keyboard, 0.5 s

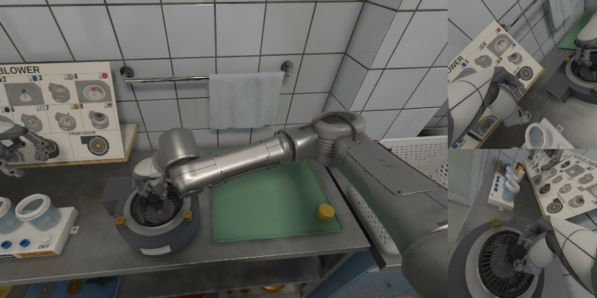R -203 517 356, 0 100 0, -93 0 37, 35, tips 14 22 134, 26 71 135, 7 75 136, -11 47 60. L -476 384 351, 0 100 0, -25 0 -97, 40, tips 14 -22 134, 25 -79 135, 7 -79 135, -11 -43 71. Base. Camera 662, 0 69 73, 100 0 0

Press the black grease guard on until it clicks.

R> d1 f2 z2 thumb -3 -29 7 index 1 12 4 middle 0 16 6
